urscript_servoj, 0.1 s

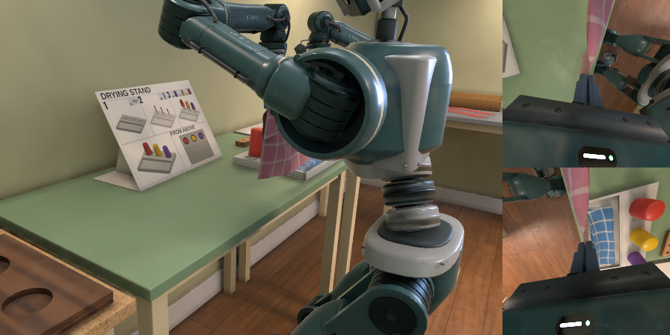R joints 107 79 -77 125 -70 111 -40, 314 -328 262, 0 0 -100, 100 0 0, 2. L joints 113 5 -85 100 -67 91 6, 320 -66 263, 1 -1 -100, -100 1 -1, 2. Torso joints 353. Base. Camera -209 846 436, 51 -80 -31, -84 -54 3
servoj([1.8591, 1.3823, -1.3506, 2.1844, -1.2149, 1.9444, -0.6897]) # right
rq_move(249) # right
servoj([1.9754, 0.0840, -1.4897, 1.7476, -1.1658, 1.5960, 0.1065]) # left
rq_move(250) # left
set_torso([0.353])
set_base([0.000, 0.000, 0.0000])

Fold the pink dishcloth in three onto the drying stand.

servoj([1.8587, 1.3808, -1.3511, 2.1832, -1.2149, 1.9445, -0.6900]) # right
rq_move(252) # right
servoj([1.9751, 0.0845, -1.4900, 1.7473, -1.1660, 1.5961, 0.1054]) # left
rq_move(253) # left
set_base([0.001, -0.027, 0.0013])
